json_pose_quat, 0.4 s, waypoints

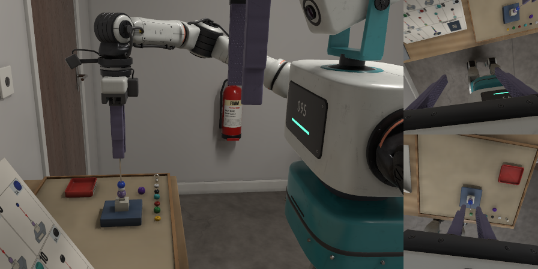R 499 -151 177, 0 0 -100, 7 -100 0, 27. L 277 126 371, 0 0 -100, 0 -100 0, 128. Base. Camera 361 628 453, -5 -95 -29, -100 5 2
{"right": {"position": [0.499, -0.151, 0.177], "rotation": [0.000, 0.999, 0.036, 0.002], "gripper": 0.027}, "left": {"position": [0.277, 0.126, 0.371], "rotation": [0.001, 1.000, 0.000, 0.000], "gripper": 0.128}, "base": [0.000, 0.000, 0.000]}

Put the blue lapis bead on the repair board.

{"right": {"position": [0.499, -0.150, 0.101], "rotation": [0.001, 0.999, 0.036, 0.001]}, "left": {"position": [0.278, 0.126, 0.370]}}
